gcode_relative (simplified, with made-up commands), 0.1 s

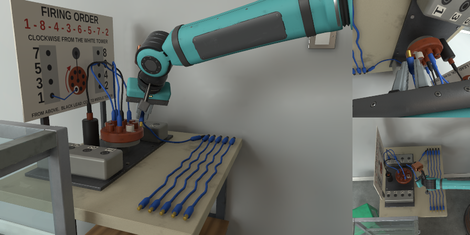R 712 -423 964, 28 -58 -76, 95 27 14, 13. Camera 571 387 1142, 5 -97 -22, -100 -5 0

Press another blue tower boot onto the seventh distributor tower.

G91 G1 X6.7 Y-17.9 Z0.5 A-3.4 B-0.3 C1.9 S0.3
